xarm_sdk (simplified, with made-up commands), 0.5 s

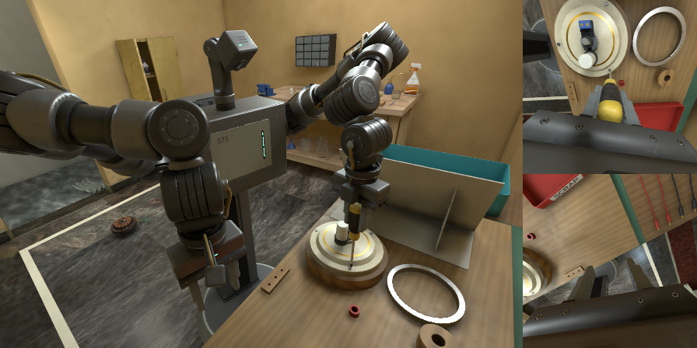R 490 -271 248, 0 0 -100, 0 -100 0, 56. L 509 76 235, 1 0 -100, 100 1 1, 29. Base. Camera 787 -345 634, -75 46 -48, 56 83 -7
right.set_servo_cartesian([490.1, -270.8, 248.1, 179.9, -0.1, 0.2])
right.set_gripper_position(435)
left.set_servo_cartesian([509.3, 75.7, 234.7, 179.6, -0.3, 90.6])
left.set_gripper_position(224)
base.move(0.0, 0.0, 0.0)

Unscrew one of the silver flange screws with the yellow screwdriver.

right.set_servo_cartesian([490.5, -270.7, 248.0, 179.9, -0.2, 0.2])
left.set_servo_cartesian([508.8, 77.7, 234.8, 180.2, -0.2, 18.9])
left.set_gripper_position(0)
